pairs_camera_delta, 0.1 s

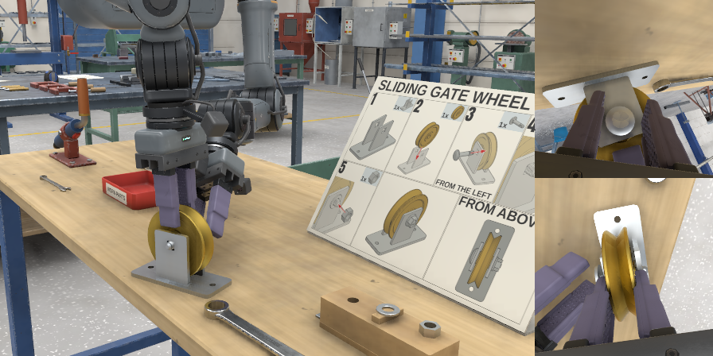R -124 51 819, 4 97 22, -52 21 -83, 24. L -95 78 869, -9 83 -55, 77 -30 -57, 39. Base. Camera 355, 1 -97 -25

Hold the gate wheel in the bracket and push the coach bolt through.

R: position x=+0 y=-4 z=-2 rotation rx=-0.1 ry=+0.0 rz=-0.1 grip=-24 | L: position x=+2 y=-1 z=+3 rotation rx=-0.1 ry=+0.0 rz=-0.1 | base forward=+0 left=+0 turn_left=+0.0
